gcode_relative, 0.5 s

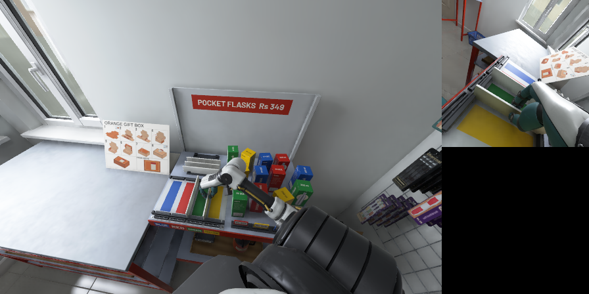R 389 -259 40, -1 11 -99, 75 66 7, 3, tips 14 37 124, 22 55 125, 6 55 125, -10 43 56, -22 42 51. Base. Head -40 40. Camera 58 -60 674, 58 -49 -65, -64 -77 0

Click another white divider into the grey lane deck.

G91 G1 X0.1 Y0.0 Z3.3 A0.0 B0.0 C0.0 S10.8
M100 (thumb) -0.1 -3.4 0.5
M100 (index) 1.2 4.5 0.1
M100 (middle) 0.8 4.7 0.3
M100 (ring) 0.1 -1.7 3.0
M100 (little) -0.6 -1.6 2.9
